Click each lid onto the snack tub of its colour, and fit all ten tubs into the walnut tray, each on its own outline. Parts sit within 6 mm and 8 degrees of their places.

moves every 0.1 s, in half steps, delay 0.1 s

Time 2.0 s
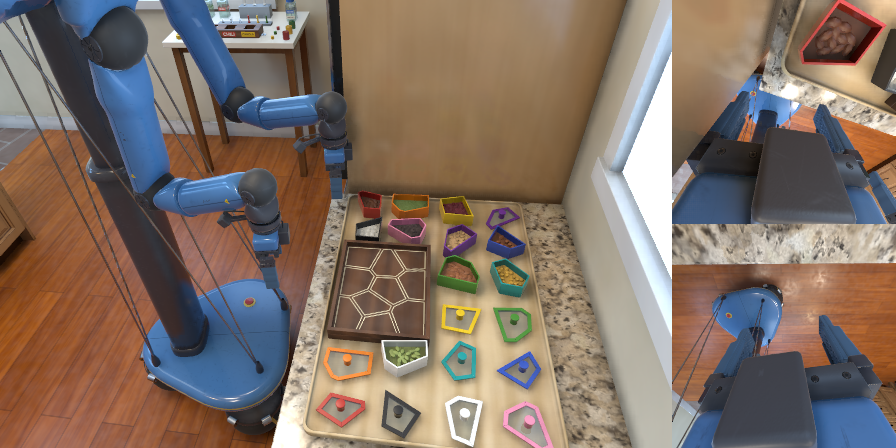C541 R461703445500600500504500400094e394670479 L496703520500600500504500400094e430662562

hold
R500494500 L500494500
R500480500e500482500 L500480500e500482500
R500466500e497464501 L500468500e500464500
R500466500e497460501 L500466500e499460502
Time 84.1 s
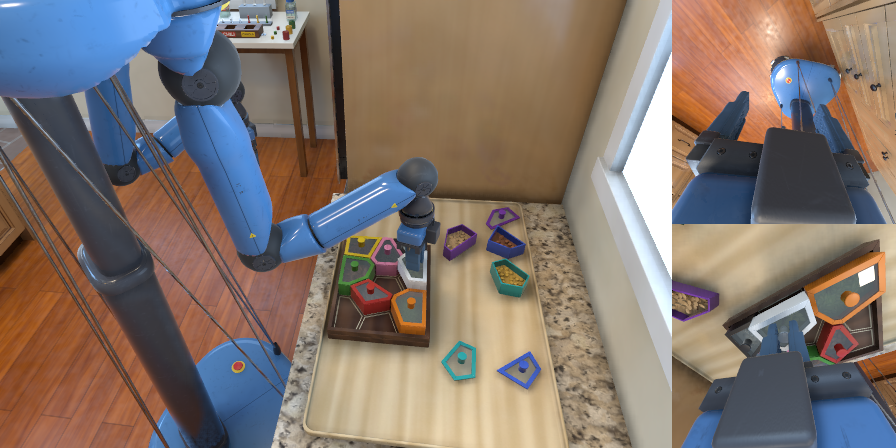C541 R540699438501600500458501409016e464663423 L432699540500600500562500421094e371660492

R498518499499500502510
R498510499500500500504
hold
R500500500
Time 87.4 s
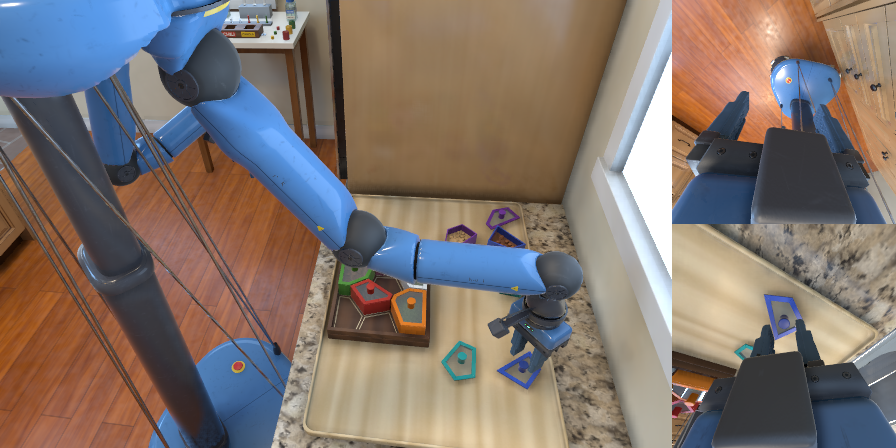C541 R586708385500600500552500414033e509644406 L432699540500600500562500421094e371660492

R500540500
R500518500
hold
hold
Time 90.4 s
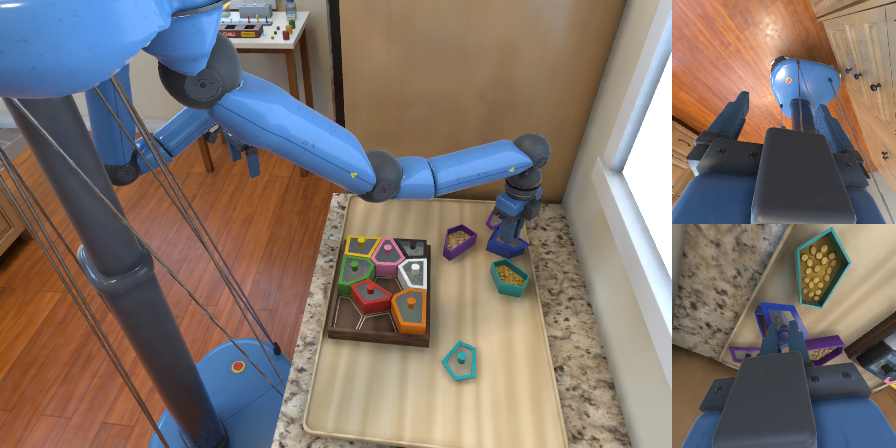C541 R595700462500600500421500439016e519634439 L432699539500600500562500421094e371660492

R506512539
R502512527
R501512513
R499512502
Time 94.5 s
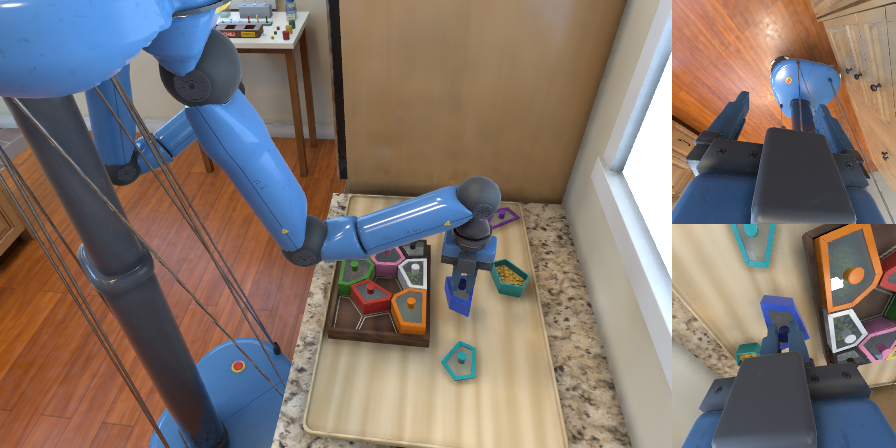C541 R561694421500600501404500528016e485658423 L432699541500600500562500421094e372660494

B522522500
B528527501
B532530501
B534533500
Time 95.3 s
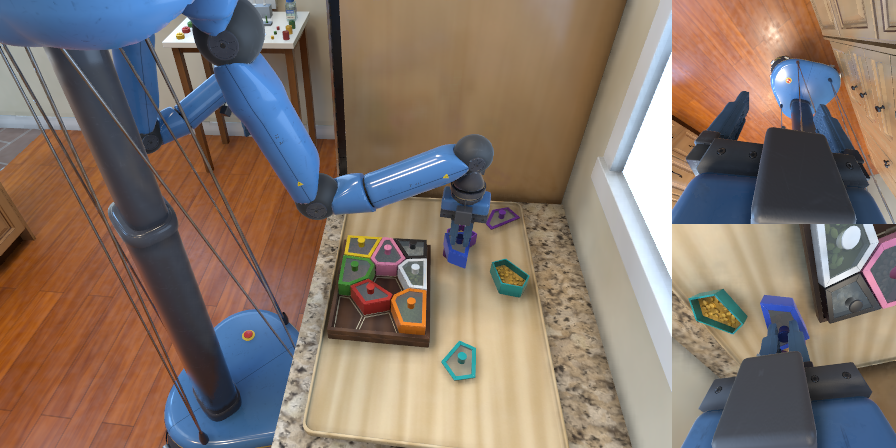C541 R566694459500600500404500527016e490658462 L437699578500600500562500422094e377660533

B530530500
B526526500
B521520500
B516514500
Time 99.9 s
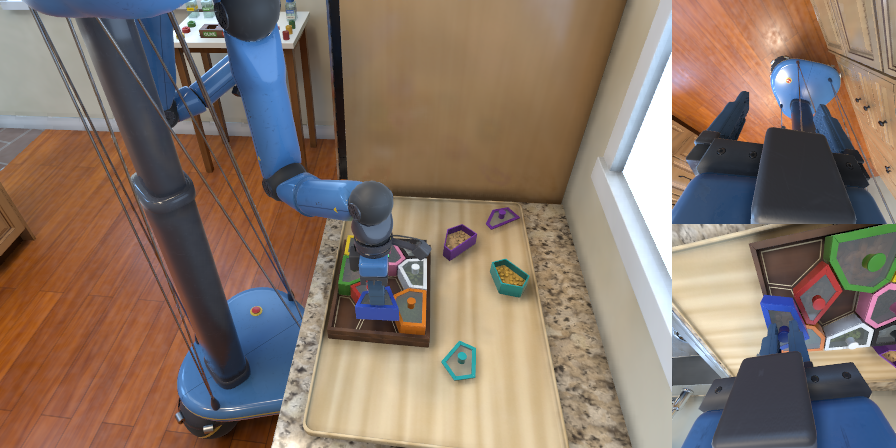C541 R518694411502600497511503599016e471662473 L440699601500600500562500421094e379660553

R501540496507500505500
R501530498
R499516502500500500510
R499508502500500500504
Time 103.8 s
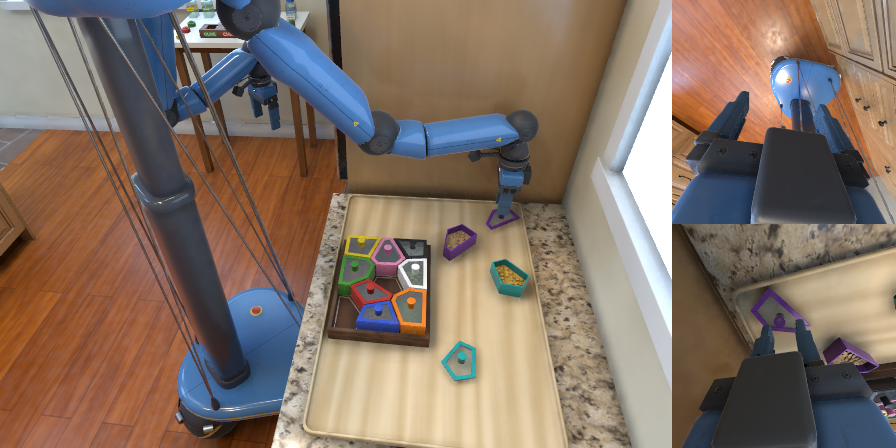C541 R602706495500600500485500401033e522641487 L440699601500600500562500421094e379660553

hold
hold
R500530500
R500554500501502498467
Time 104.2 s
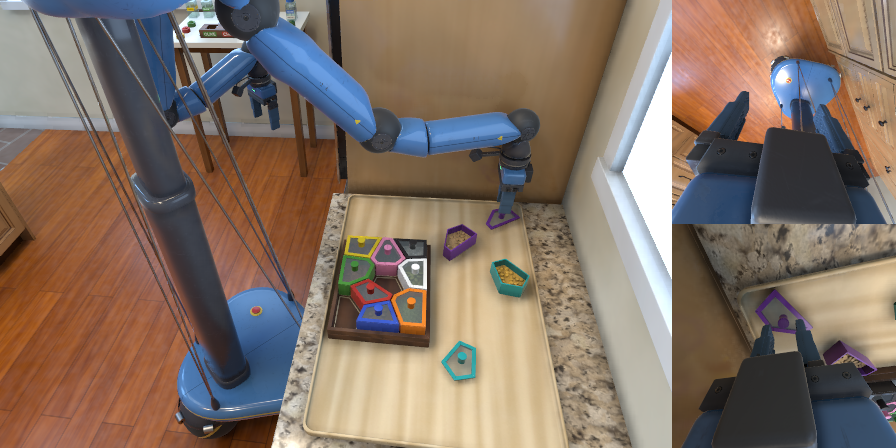C541 R602706495500600500486500401033e523641487 L440699601500600500562500421094e379660552

R500542500
R500518500
R500504500500500500500
hold
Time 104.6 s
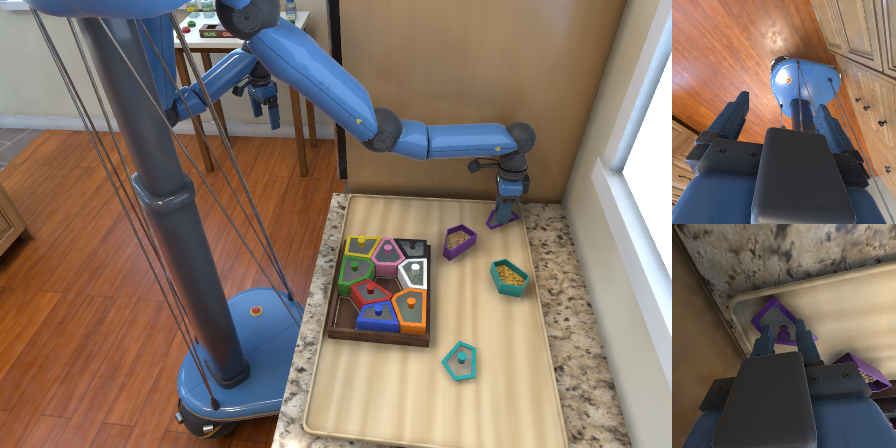C541 R602714495500600500485500401028e523641487 L440699601500600500562500421094e379660553

R500498500
hold
hold
hold
R498484499
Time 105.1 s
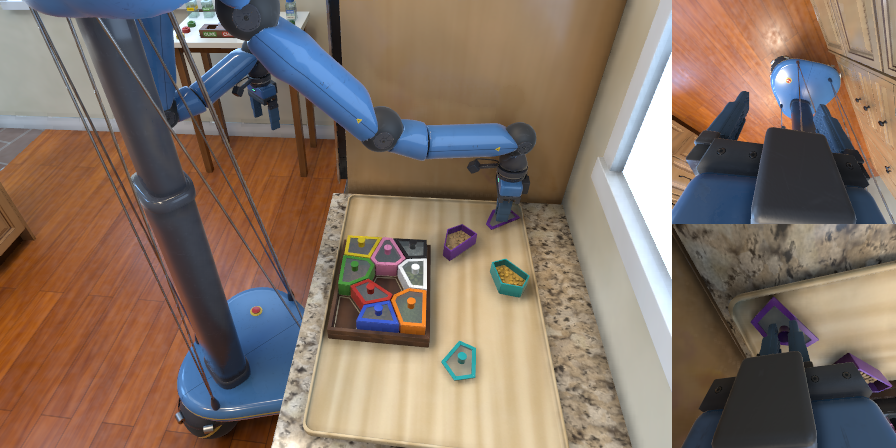C541 R602714495500600500485500401016e523641487 L440699601500600500562500421094e379660553

R495464496
R480446486500494500500
R458436475499490502500
R435450459499486502500
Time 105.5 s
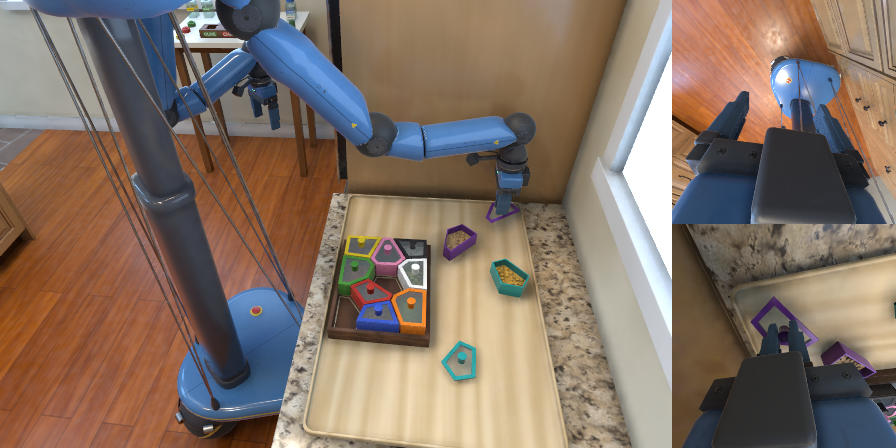C541 R597703492500600500489500401016e517646486 L440699601500600500562500421094e379660553

R416472447499482502500
R411490443502480501500
R419498448500482500500
R440500461499488502500
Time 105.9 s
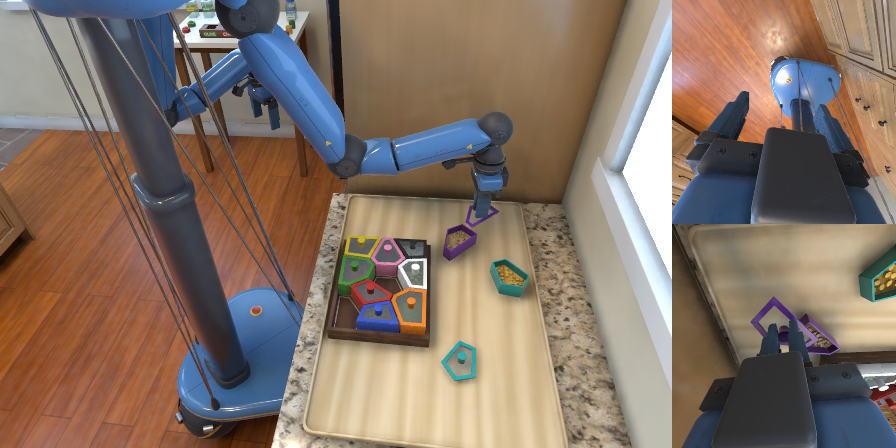C541 R579699480501600501503501400016e500655481 L440699601500600500562500421094e379660553

R464502477499494502500
R483502489
hold
hold
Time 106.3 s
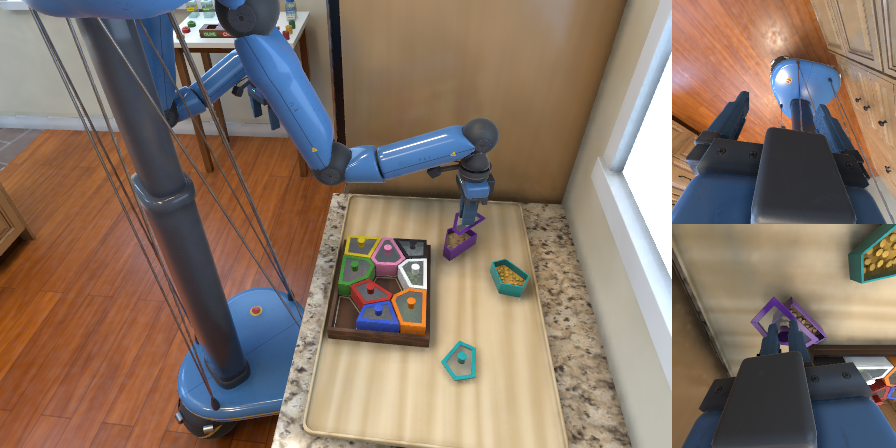C541 R574700477500600500506500400016e496657480 L440699601500600500562500422094e379660553

hold
R486506486
R473512472500498500500
R474512474
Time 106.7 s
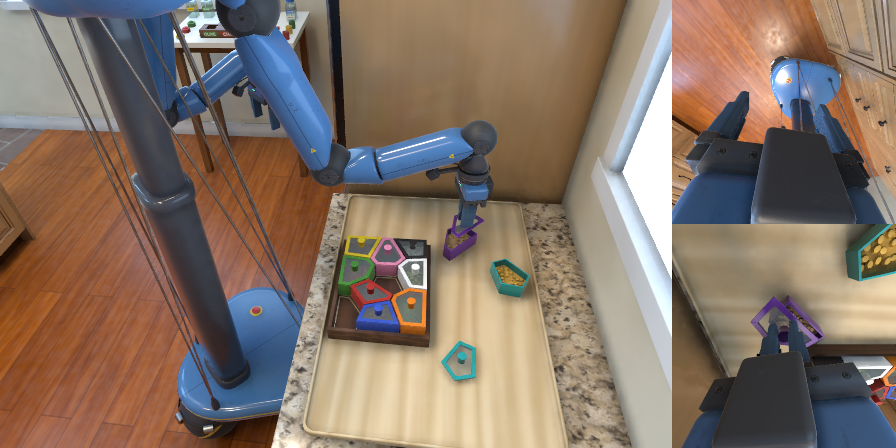C541 R572701474500600500506500400016e493658480 L440699601500600500562500421094e379660553

R481512482
R491514490
R497514497
R500514500
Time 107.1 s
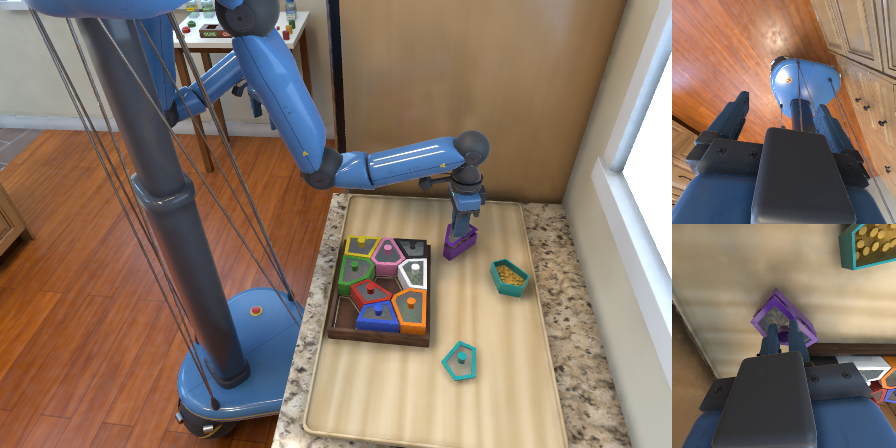C541 R569704471500600500506500400016e491659479 L440699601500600500562500421094e379660552

R500514500
R500514500
R500516500
R500522500
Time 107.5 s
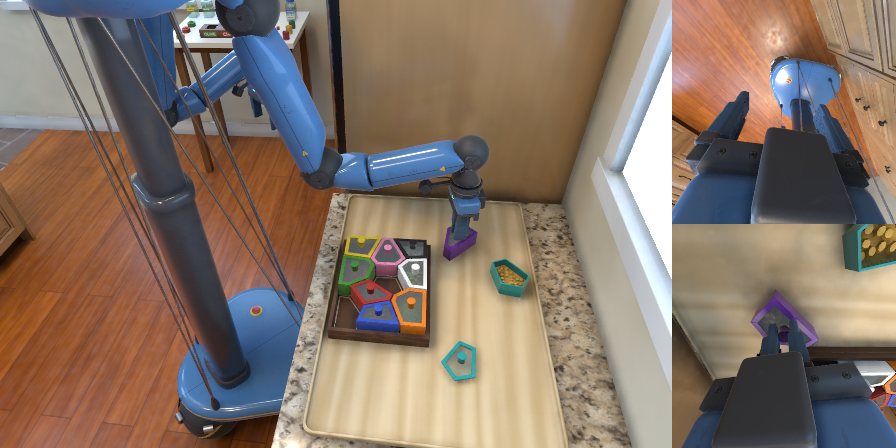C541 R569706471500600500506500400016e491659479 L440699601500600500562500421094e379660553

R498528499
R498530499
hold
hold
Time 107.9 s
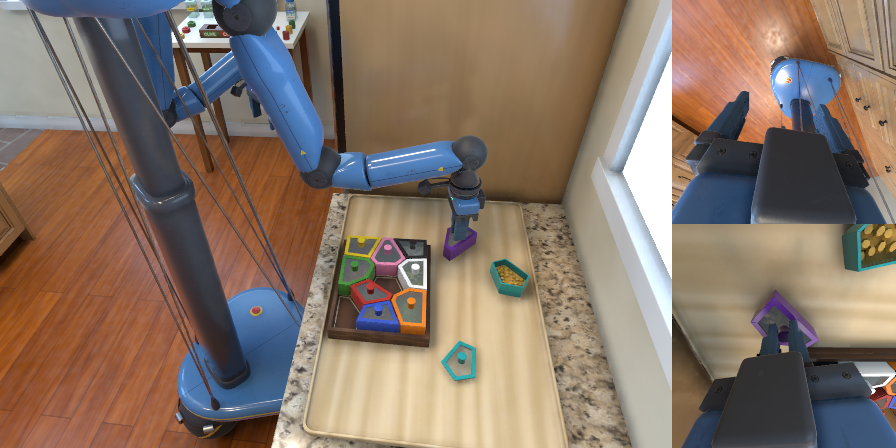C541 R569706471501600500506500400016e491659479 L439699601500600500562500421094e379660552

R500510500
R500488500
R498452499
R493418495499506497500
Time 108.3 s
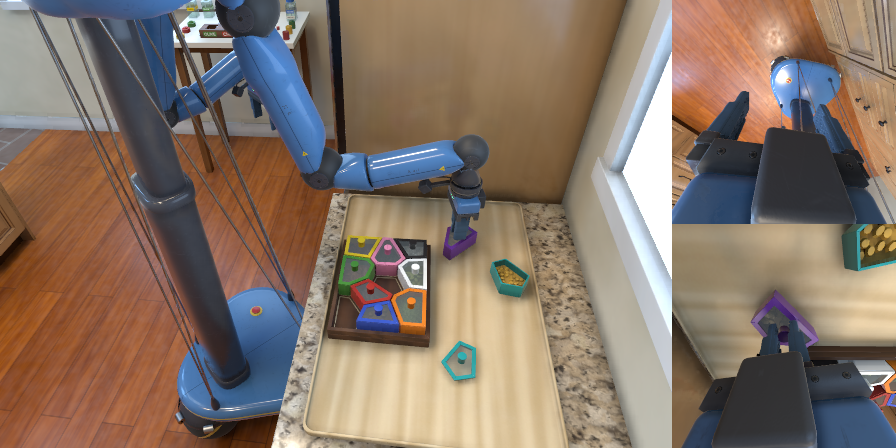C541 R570700471500600500506500400016e491659479 L441699600500600500562500421094e379660553

R470408484499520487500
R445414470499536476500
R424440454500556478500
R411468438502574484500
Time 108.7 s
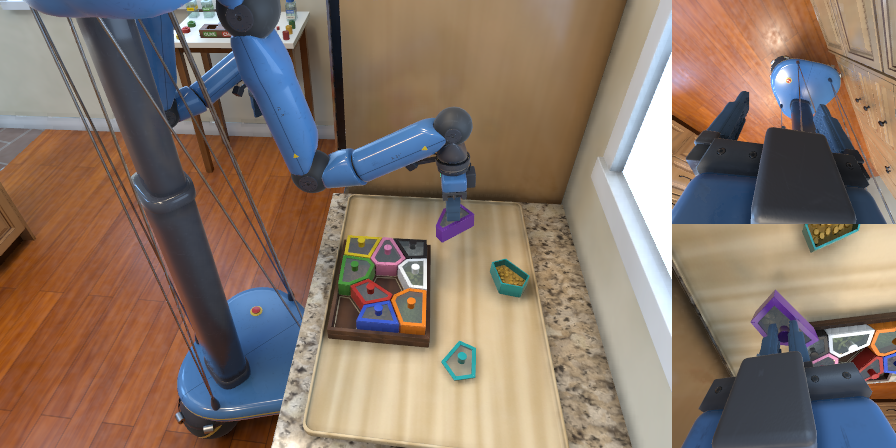C541 R559684464514599498479501402016e480661479 L440699601500600500562500421094e379660553

R409488431506582490500
R410498429509586495500
R409502431508590497500
R409502431508592497500
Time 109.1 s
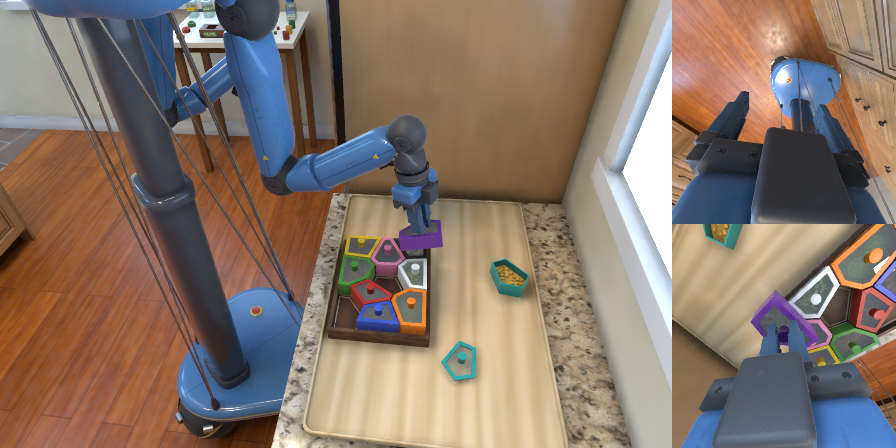C541 R539683449517598493424509435016e465663482 L440699600500600500562500421094e379660553

R407500431508594497500
R407500431508596497500
R409500431507598494500
R409502431507600494500
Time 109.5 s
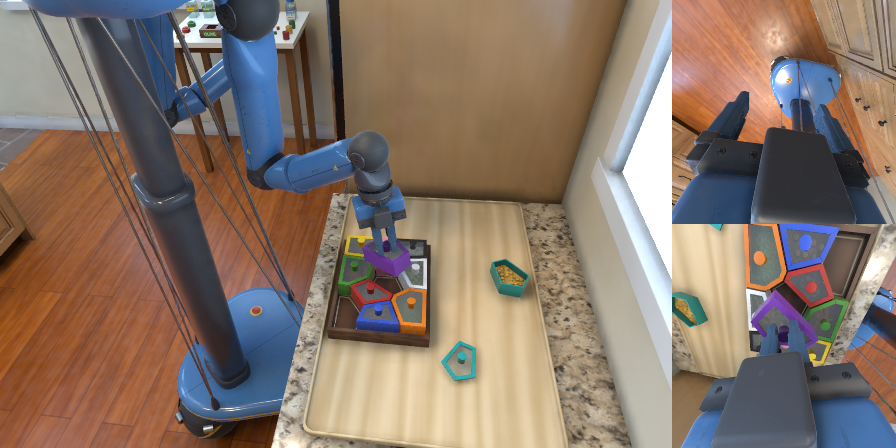C541 R517683432514598488402515512016e458663487 L440699601500600500562500421094e379660553

R415502433506596496500
R423502439506586496500
R443510454505564498500
R464520471506540502500
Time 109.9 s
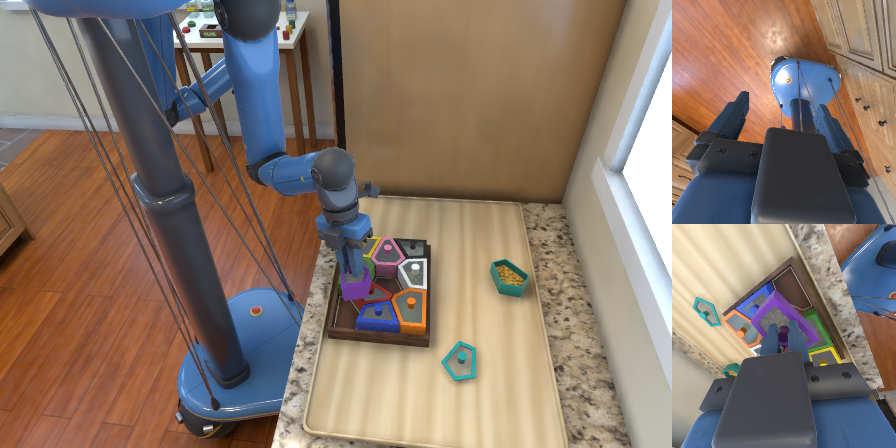C541 R503684421510599486422516560016e459663489 L440699601500600500562500421094e379660553

R484524485507518505500
R498522495507506505500
R501514498
hold
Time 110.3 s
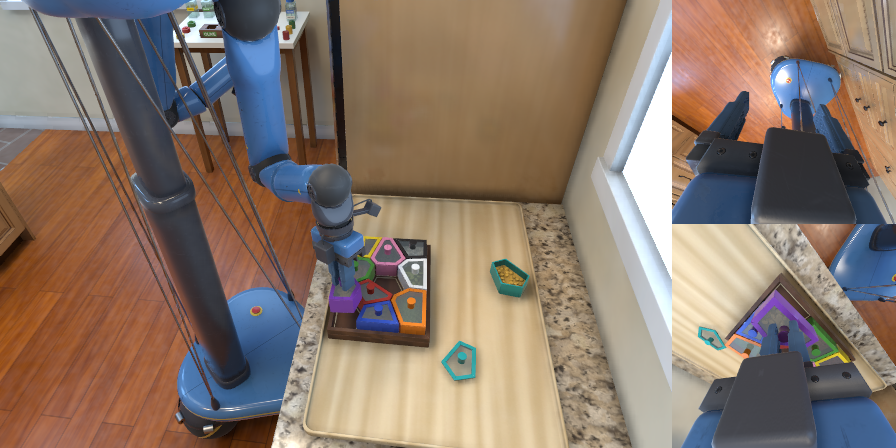C541 R501688419506599490427511567016e461663487 L440699601500600500562500421094e379660553

hold
hold
R502506501504500501500
R503514499506500502500
R503526497509500504500
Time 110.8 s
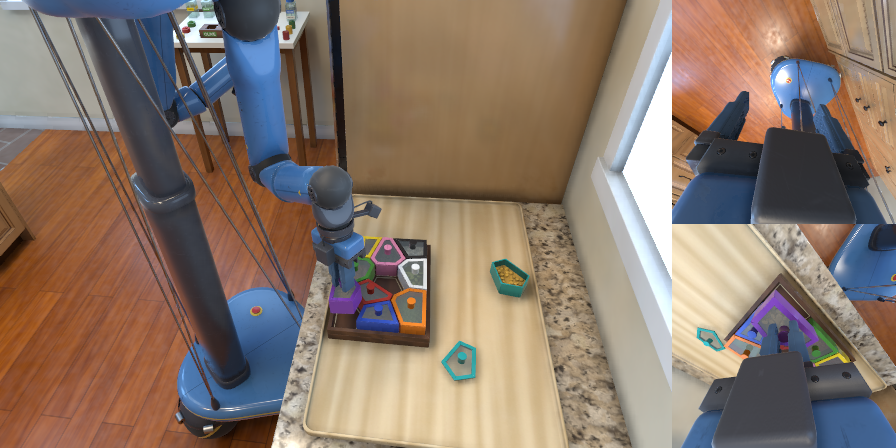C541 R502690419505600492427509568016e461663487 L440699601500600500562500421094e379660553

R504538495513500505500
R501542496510500506500
R501538498507500505500
R500528500
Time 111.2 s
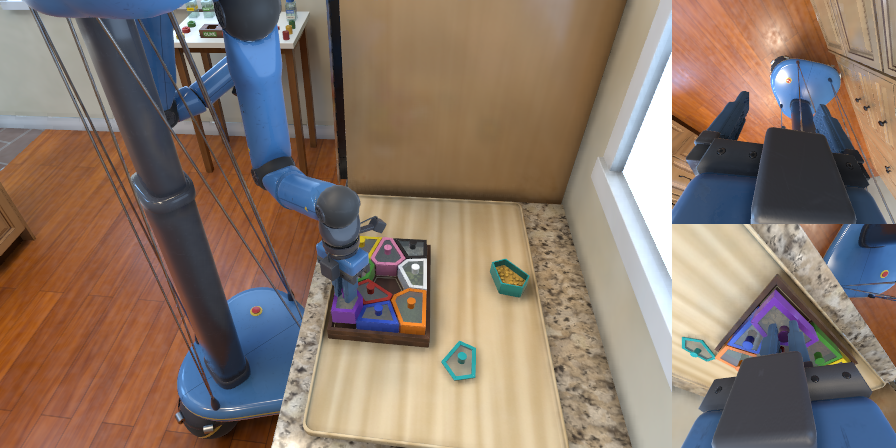C541 R502698418501600499427501568016e463663484 L440699601500600500562500421094e379660553

R500518500502500501510
R499510502502500501504
R500504500
hold
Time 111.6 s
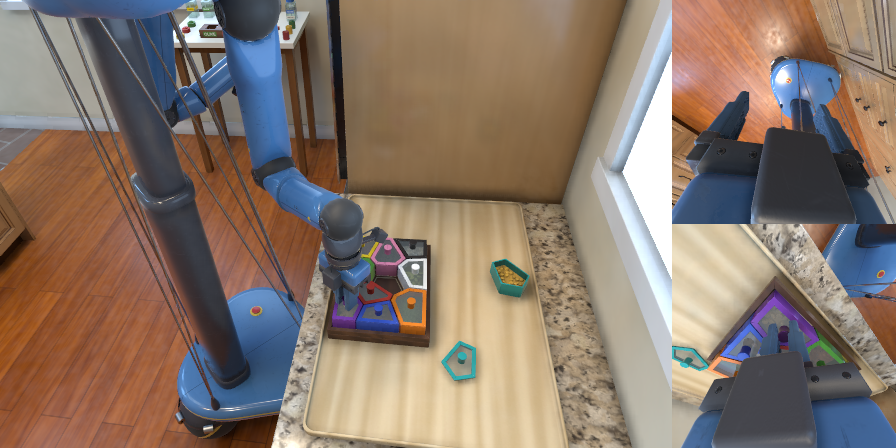C541 R502702418500600501427499568016e463663484 L440699601500600500562500421094e379660553

hold
hold
hold
R500492500498500499513
R500482500
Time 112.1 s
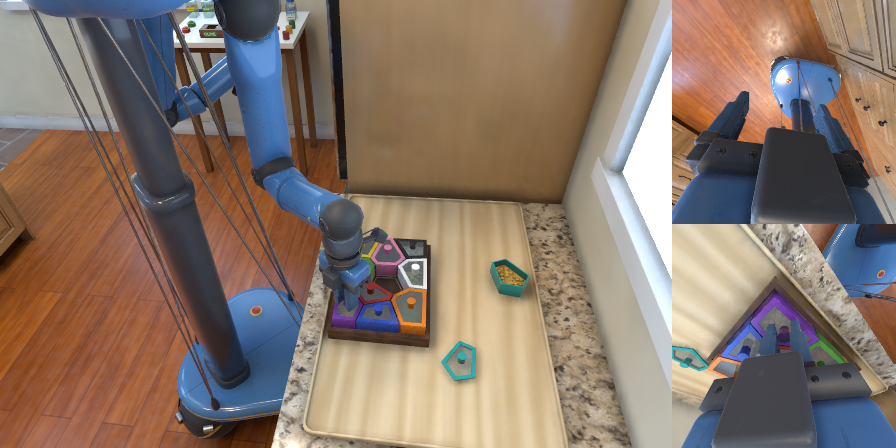C541 R502702418500600501427500568020e462663484 L440699601500600500562500421094e379660553

R500472500496500499500
R503468497494496498500
R519476490496486499500
R540486480498472499500
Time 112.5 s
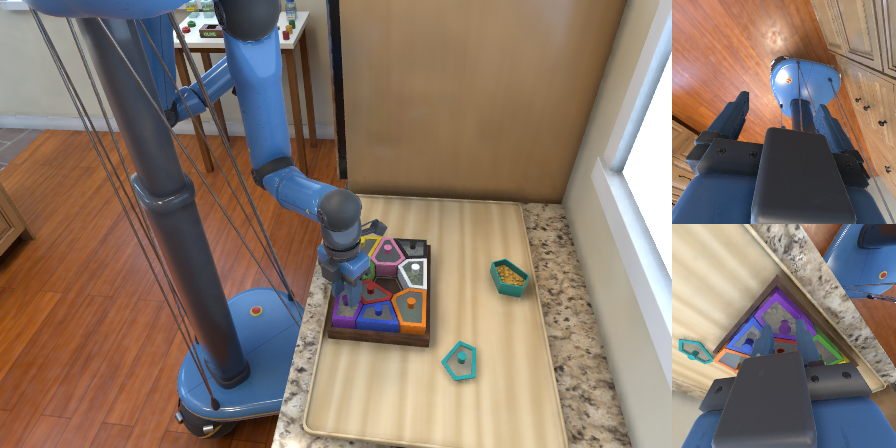C541 R504695417502600497423503564033e463663483 L440699601500600500562500421094e379660553

R568494465500452500500
R592500453501438503500
R606504445503432503500
R609508442505430504500
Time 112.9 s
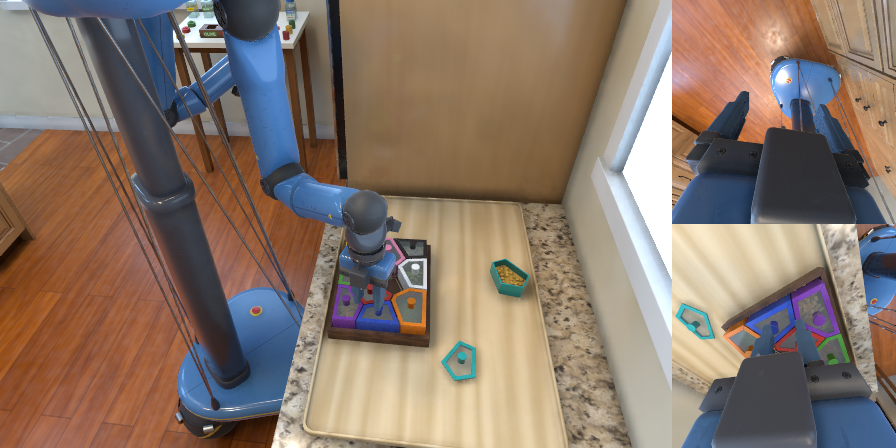C541 R520695409501600498405501532033e475661468 L440699601500600500562500421094e379660552

R608518444504432501500
R608528446501434498500
R603536448499438497500
R595538452498444499500
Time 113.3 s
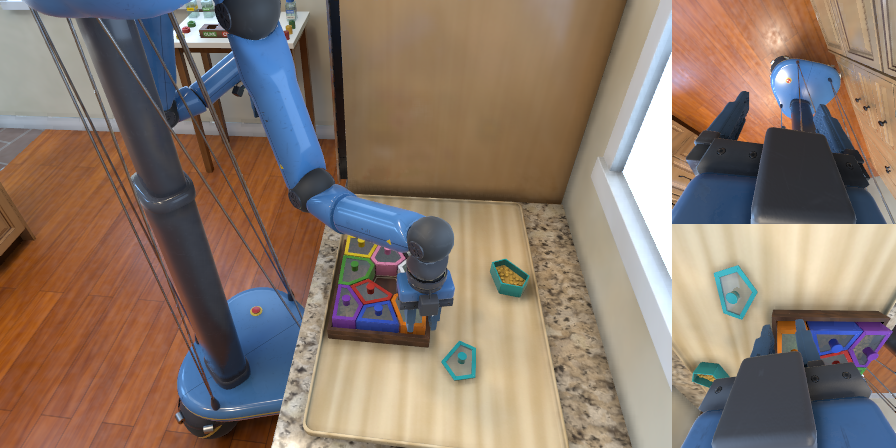C541 R544700397499600501402500481033e492653452 L440699601500600500562500421094e379660552

R571530464498458499500
R544520477499474497500
R520510488499488497500
hold
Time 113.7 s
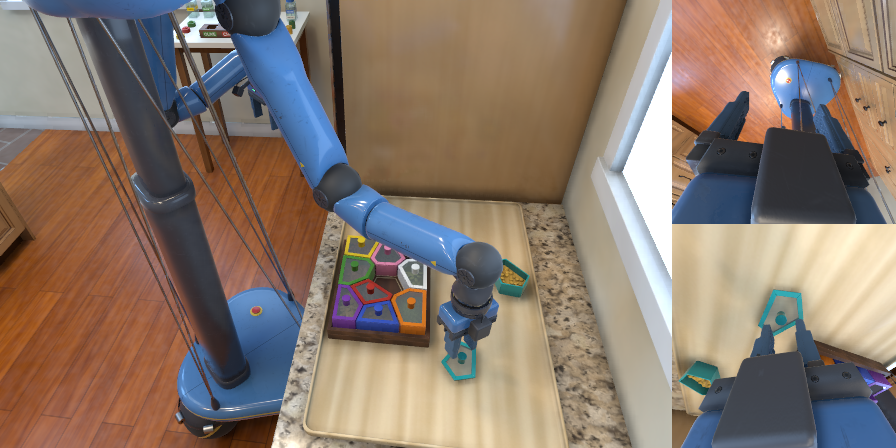C541 R558706391499600501411500454033e501647446 L440699600500600500562500422094e379660552

hold
hold
hold
hold
